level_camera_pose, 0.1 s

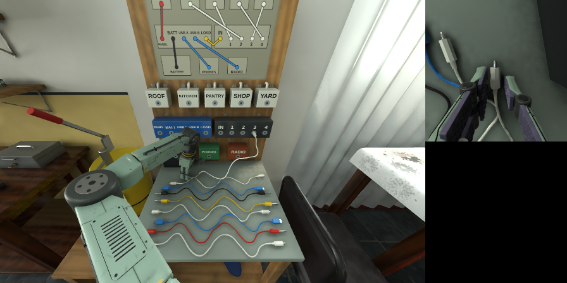R -141 556 543, -17 98 5, 25 0 97, 23. Base. Head 0 33. Camera 578, 0 54 84, 100 0 0
R465639386483598505525500597023 B500500500 E500500

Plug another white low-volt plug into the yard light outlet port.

R466639385483598505525500597023
